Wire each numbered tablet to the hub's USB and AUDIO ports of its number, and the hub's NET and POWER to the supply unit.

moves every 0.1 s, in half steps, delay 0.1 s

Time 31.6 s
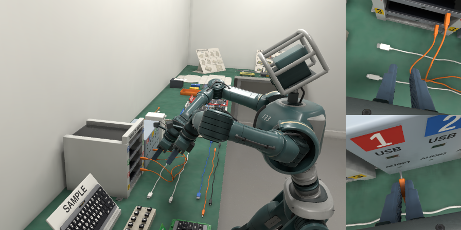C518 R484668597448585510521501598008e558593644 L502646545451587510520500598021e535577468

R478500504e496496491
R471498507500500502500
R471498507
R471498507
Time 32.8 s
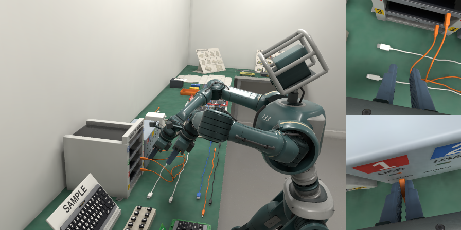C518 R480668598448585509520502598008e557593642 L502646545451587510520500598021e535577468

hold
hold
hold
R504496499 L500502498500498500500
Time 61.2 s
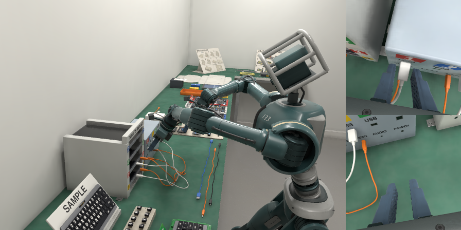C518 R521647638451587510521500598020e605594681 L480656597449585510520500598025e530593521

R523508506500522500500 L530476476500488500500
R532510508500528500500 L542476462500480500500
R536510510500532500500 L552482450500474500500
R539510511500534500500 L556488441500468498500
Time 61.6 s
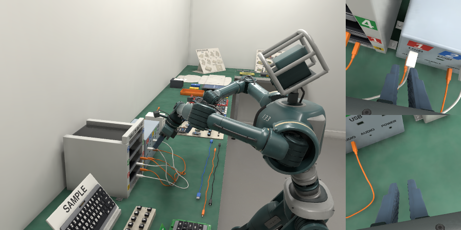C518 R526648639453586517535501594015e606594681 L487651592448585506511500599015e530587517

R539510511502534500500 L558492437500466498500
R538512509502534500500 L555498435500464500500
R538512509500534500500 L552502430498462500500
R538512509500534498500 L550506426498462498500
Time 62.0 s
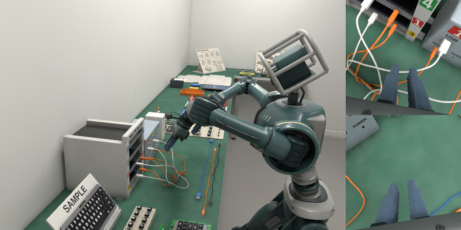C518 R534651642459586529558500581015e606595681 L500649579448585494486499599015e530581511

R538510509500534498500 L545510425500464498500
R534512508500534500500 L543512421500464498500
R532512510500534500500e493496497 L542512419500462498500
R530512511500534500500 L543512421500462498500
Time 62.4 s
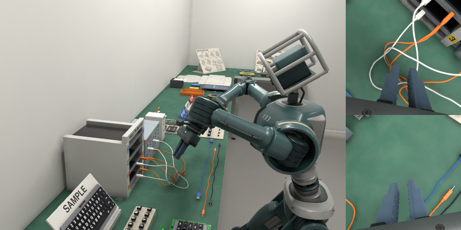C518 R543653644468587538578501563015e606596681 L510651563453586480460499591015e529579503

R530510511500534500500 L543512423500464500500
R532512510502534498500 L545512423500464500500
R530512511502534498500 L543512423500462498500e502496463
R530512509500534500500 L543512423500462498500
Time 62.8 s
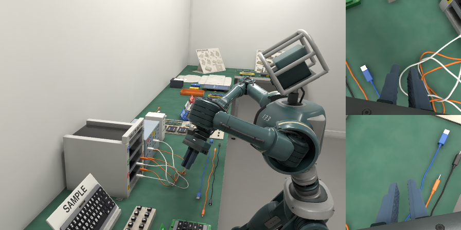C518 R550656646479587545591500541015e604596681 L520654546460586468436499577015e529578495

R532512508500534500500 L543512423500464498500
R534516508500534500500 L545514423500464498500
R534520506500534500500 L543514425500464500500
R531528505500534500500 L536522429498464500500
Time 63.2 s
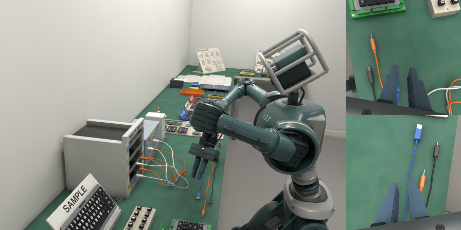C518 R557659648492587549599500516015e604597681 L530656529472587459417500556015e530578485

R529532503500532500500 L527530434498464498500
R523532502500530498500 L514538445500468498500
R514528501500526498500 L504540457500472500500
R508522501500518500500 L501534471500480500500
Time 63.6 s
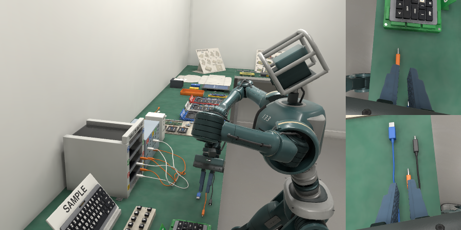C518 R563665649504587549600500491015e603600681 L536663514484586452405500532015e530583474

R504514501500512500500 L499522484500488500500
R502506502 L499512492500494500500
hold
hold
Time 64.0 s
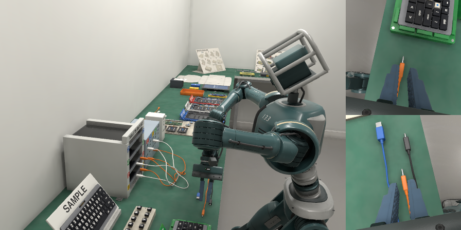C518 R564669649510587549598500481015e602602681 L536668510489586451402500521015e530586471

L500498500500500500500
R500502500 L500500500
R501512504e498498498 L500512498500498500500e498500502
R502524510500502500500 L497526496
R500534510 L497538496500498500500
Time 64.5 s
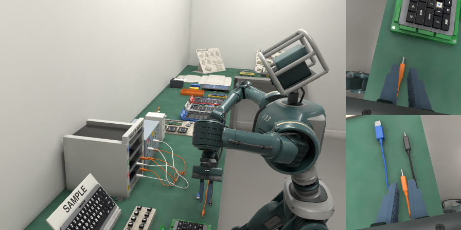C518 R564671650510587549598500481015e602602681 L536670509490586451402500520015e530586471

R502540510500502500500 L499544494500496500500
R501534506 L499538496
R500524502 L500524500
R500512500 L500512500
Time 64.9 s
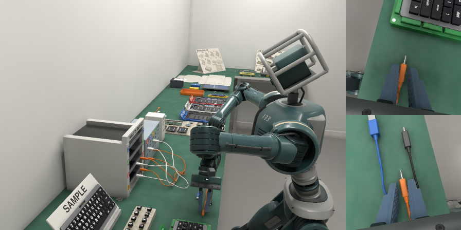C518 R564678652510587549598500480015e601604681 L536678508491586450402500519015e529592473

hold
R502508500500500500500
hold
hold
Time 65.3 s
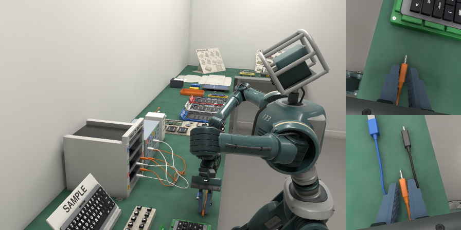C518 R564678652510586550598501479015e601605681 L536679508491586450402500519015e528592473

R500506500498500498485 L500502500502500500485
hold
hold
hold
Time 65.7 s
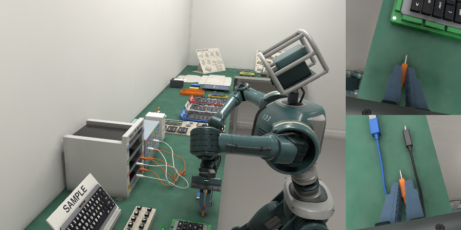C518 R564678652510587549598501479008e601605681 L536679508491587451402500519008e528592472

L498500500
R506498499500498498500 L498492500500502500500
R504488499500494498500 L498482500500506500500
R494468499500488500500 L495464505500512500500
R485452497500482500500 L489452508500518500500
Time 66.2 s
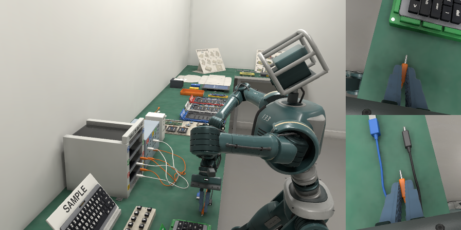C518 R564677652509587549598500482008e601604681 L536677508490587451402500521008e529591472

R471444495500476500500 L480444516498526500500
R459444495500470500500 L472442525498530500500
R446450491500466500500 L463446533500532498500e510460510
R437456489500466500500e476472488 L458452538500534498500
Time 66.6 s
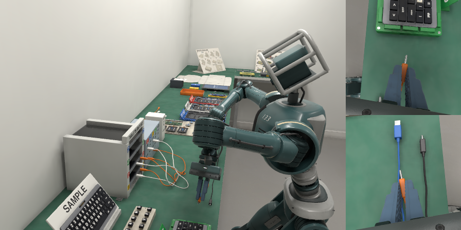C518 R558666651500587550600500499008e602600681 L532666512481586454408500538008e531584472

R432462484500466500500 L457456542500534500500
R433468479500464500500 L457460544500534500500
R433472476500464500500 L458464548500536500500
R430476474500464500500 L459468554500536502500
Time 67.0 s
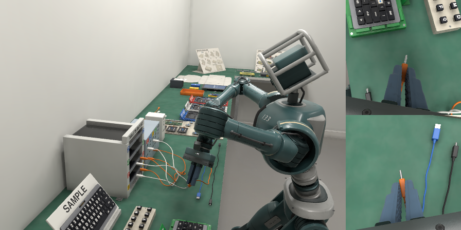C518 R544657647487587548597500526008e596595678 L522656521470587460420501561008e532577475

R430478470498464500500 L462470558502536502500
R432480470498466500500 L462472560500536500500
R432480470500466502500 L462474562500534500500
R430482470500464502500e470484479 L463474564500534500500
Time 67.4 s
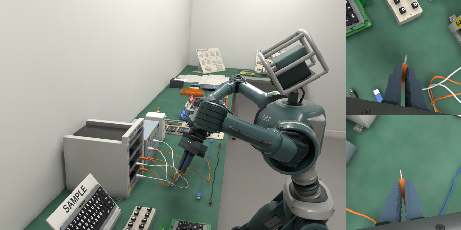C518 R529652641475587543586500551008e589592674 L513649533460587470440500580008e532575480

R430484472500464500500 L464474561500536500500
R431490476500466500500 L464474561502536500500
R430498482498466500500 L462476562502536500500
R428506486498464500500 L462478560500536500500
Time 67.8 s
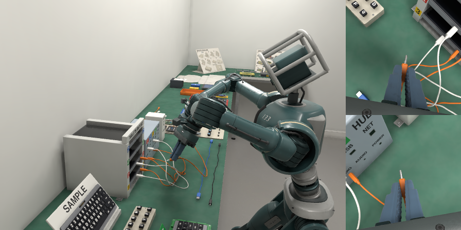C518 R513649635464587535570499572008e583590670 L505643547454587482463500593008e532574485

R433518492500466502500 L457484556500534500500e498500521
R442528494500466502500 L452492551500534500500
R457544498500464500500 L445500546502534500500
R469556497500464500500 L443506543502536500500
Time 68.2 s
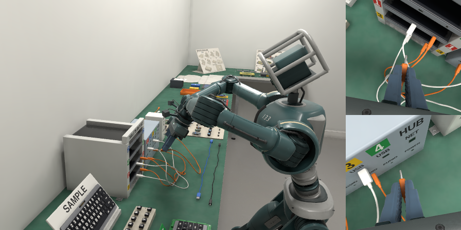C518 R499652632456587524549500587008e578592667 L495639559451587494489501599008e531575490

R482560499500468500500 L446508538500532502500
R488556500500474500500 L453508533500528502500
R494542501498480500500 L465504522500520500500
R496528501498488500500 L478504514500512500500
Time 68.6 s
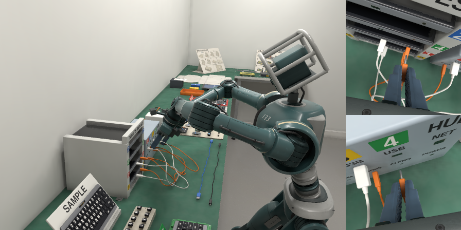C518 R494664632452587513526499597008e578599668 L483641568451587506513500599008e529580493

R498514500500494500500 L491502508
R500504500 L498500500500502500500
L500500498
hold
